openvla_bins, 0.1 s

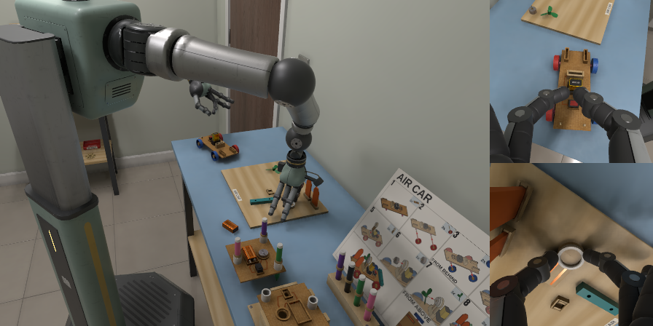R 151 126 1178, -3 85 52, -57 41 -71, 28, tips 0 -24 145, 23 93 137, 0 21 146, -23 91 139. L -140 -213 1486, 44 88 -20, -82 29 -50, 3, tips 0 11 145, 23 -101 131, 0 -9 146, -23 -101 131. Base. Camera 743, 2 -86 -52

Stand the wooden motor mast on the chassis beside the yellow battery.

127 131 123 128 128 128 26 128 128 128 128 126 129 128 128 128 128 128 128 128 128 128 128 128 128 7 128 128 128 128 128 128 128 128 128 128 128 128 128 128 128
